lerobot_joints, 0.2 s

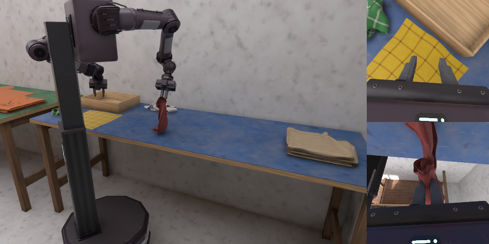R joints 92 -8 -133 74 -79 35 116, 366 -83 200, -43 -40 -81, 72 -69 -5, 9. L joints -66 -2 14 134 29 -57 37, 130 422 157, 8 46 -88, 94 -32 -8, 43. Torso joints 913. Base. Camera -232 -1310 576, 48 81 -35, 86 -51 0
{"right_j1.pos": 92.5, "right_j2.pos": -8.0, "right_j3.pos": -133.3, "right_j4.pos": 74.2, "right_j5.pos": -79.0, "right_j6.pos": 35.1, "right_j7.pos": 115.8, "right_grip.pos": 8, "left_j1.pos": -66.0, "left_j2.pos": -2.4, "left_j3.pos": 13.9, "left_j4.pos": 134.5, "left_j5.pos": 28.6, "left_j6.pos": -57.3, "left_j7.pos": 37.3, "left_grip.pos": 39, "t1.pos": 913.1, "forward.pos": 0.0, "left.pos": 0.0, "turn_left.pos": 0.0}

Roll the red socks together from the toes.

{"right_j1.pos": 98.2, "right_j2.pos": -14.1, "right_j3.pos": -136.9, "right_j4.pos": 78.1, "right_j5.pos": -77.6, "right_j6.pos": 42.8, "right_j7.pos": 118.5, "right_grip.pos": 6, "left_j1.pos": -66.3, "left_j2.pos": -2.5, "left_j3.pos": 14.0, "left_j4.pos": 135.1, "left_j5.pos": 28.6, "left_j6.pos": -57.6, "left_j7.pos": 37.2, "left_grip.pos": 39, "t1.pos": 908.5, "forward.pos": 0.0, "left.pos": 0.1, "turn_left.pos": 0.0}
